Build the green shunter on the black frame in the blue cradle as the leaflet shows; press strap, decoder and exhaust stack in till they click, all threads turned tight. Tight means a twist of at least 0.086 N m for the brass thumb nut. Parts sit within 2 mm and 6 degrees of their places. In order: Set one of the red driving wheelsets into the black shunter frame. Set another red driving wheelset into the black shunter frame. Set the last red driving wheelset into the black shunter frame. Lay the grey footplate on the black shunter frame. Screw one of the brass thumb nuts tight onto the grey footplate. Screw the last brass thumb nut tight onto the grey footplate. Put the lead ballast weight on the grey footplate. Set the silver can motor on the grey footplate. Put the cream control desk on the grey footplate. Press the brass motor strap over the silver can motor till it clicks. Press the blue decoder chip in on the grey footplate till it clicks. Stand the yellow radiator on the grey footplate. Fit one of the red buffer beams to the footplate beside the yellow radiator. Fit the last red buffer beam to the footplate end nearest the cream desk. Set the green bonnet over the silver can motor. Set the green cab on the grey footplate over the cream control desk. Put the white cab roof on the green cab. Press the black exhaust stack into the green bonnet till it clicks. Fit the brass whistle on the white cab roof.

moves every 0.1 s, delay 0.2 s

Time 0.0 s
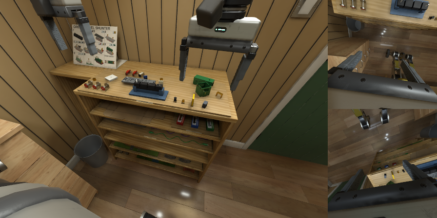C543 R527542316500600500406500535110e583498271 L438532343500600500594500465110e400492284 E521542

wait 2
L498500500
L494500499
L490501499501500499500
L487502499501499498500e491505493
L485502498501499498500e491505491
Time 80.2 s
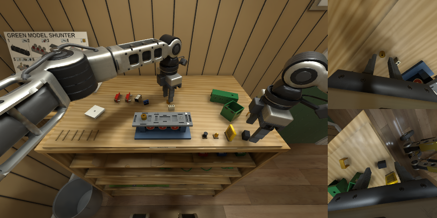C545 R574588309500600500467500406067e627530260 L506591355500600500552500415033e454535305 E500545

hold
hold
L501506501
L502511501500501500500
L501514500
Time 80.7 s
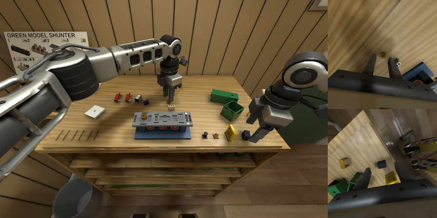C545 R574588309500600500467500406067e627530260 L506591355500600500552500414033e454535305 E500545

L500513500
L500508500
hold
hold
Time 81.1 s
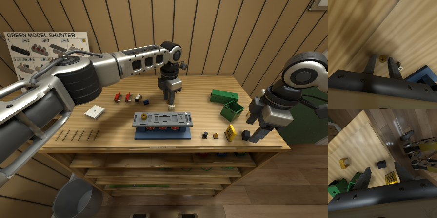C545 R574588309500600500467500406067e627530260 L507597355500600500551500414033e455538304 E500545

L500500500500500500476
hold
hold
hold
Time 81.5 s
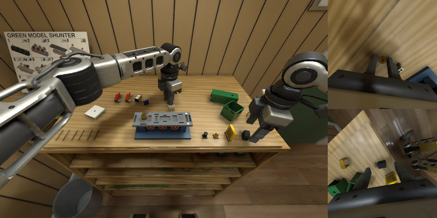C545 R574588309500600500467500406067e627530260 L507597355500600500551500414018e455538304 E500545

L500499500
L500494499
L501487497500497500500
L502481490500486500500e492485502
L504477483500472500500e488484502
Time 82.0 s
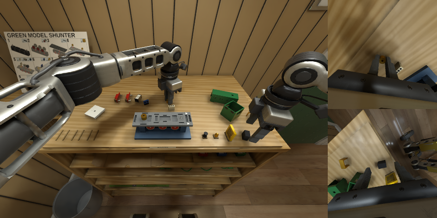C545 R574588309500600500467500406067e627530260 L507594354500600500552500415017e455536305 E500545

L505475478500460500500e487487501
L506476476500453500500e488488500
L506479475499451500500e491489500
L506481475499450499500e492489500
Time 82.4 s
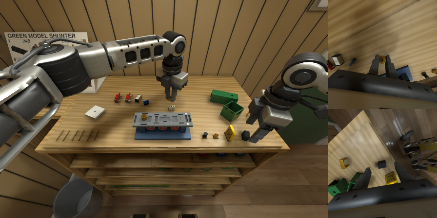C545 R574588309500600500467500406067e627530260 L509585345500600501589501455017e449530305 E500545

L505483475499449500500e492490499
L505484475500449500500e494488499
L507485474500449500500
L507486472499450500500
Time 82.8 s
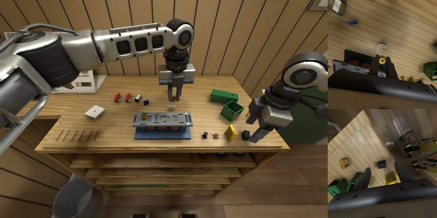C545 R574588309500600500467500406067e627530260 L512577334500600500596500528017e446525305 E500545

L507487471499453500500
L507490471500457500500
L506495474500468500500e500492499
L504498481500481500500e499494499
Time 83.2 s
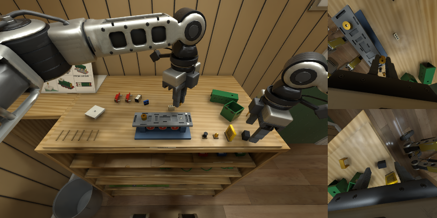C545 R574588309500600500467500406067e627530260 L515571322500600500555500584017e445522304 E500545

L502500489500491500500e498496499
L501501495
L501500498
hold
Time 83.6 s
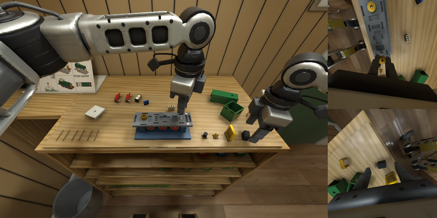C545 R574588309500600500467500406067e627530260 L516571316500600500539500592017e445520304 E500545

hold
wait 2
R499508501500500500473 L500507500
R499515502500500501500 L499514500
R499518502 L499517500499500499500
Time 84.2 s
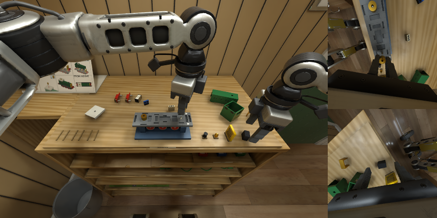C545 R574588309500600500467500406067e627530260 L516571316500600500539500592017e445520304 E500545

R500516500 L500515500
R500510500 L500512500
L500508500
L500504500
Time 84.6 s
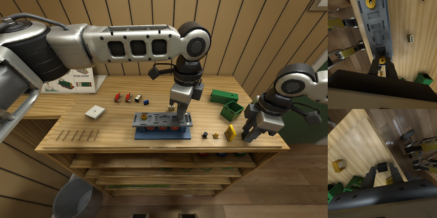C545 R574595309499600500467500406040e627532261 L516578316501600500539500592017e444524304 E500545

hold
hold
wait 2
L500500500500515500506
L500500500500532500500
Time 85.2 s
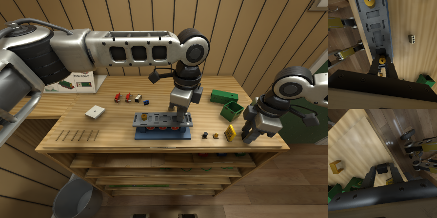C545 R574596309499600500467500406040e627532261 L516579316500600500539500592017e444525305 E500545

L500500500501544500500
L500500500501551500500e499501500
L500500500500554500500
L500500500500555500500
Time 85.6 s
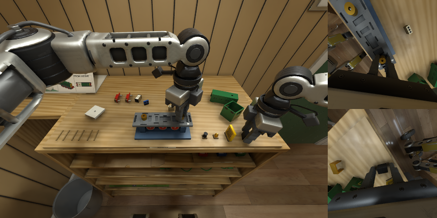C545 R574596309499600500467500406040e627532261 L516579316500600500579499561018e444526305 E500545

L500500500500555500500
L500500500501555500500e499501500
L500500500501555500500
L500500500500555500500
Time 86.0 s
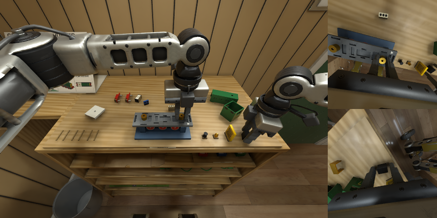C545 R574596309499600500467500406040e627532261 L516579316500600500599500483018e444527305 E500545

L499500500500555501500
L499500500500556501500e501500500
L499500500500556500500
L499500500500555500500
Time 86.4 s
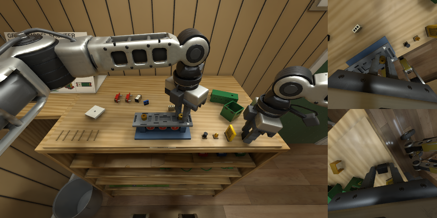C545 R574596309499600500467500406040e627532261 L516579316500600500554500416018e445528305 E500545

L499500500500555500500
L500500500501555500500e501498500
L500500500501555500500
L500500500501555500500
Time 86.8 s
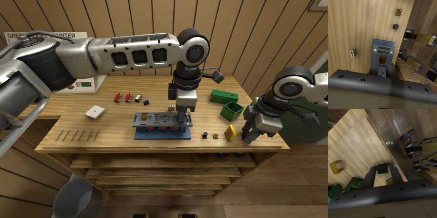C545 R574596309499600500467500406040e627532261 L516579316501600500474500404018e444529305 E500545

L499500500500555500500
L500500500500556500500
L500500500501556500500e500499500
L500500500501555500500
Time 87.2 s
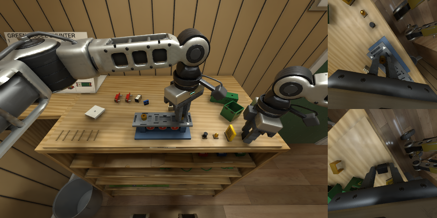C545 R574596309499600500467500406040e627532261 L516579316500600500411500454018e445530305 E500545

L500500500500555500500
L500500500500555500500
L500500500500555500500e500501500
L500500500500554500500
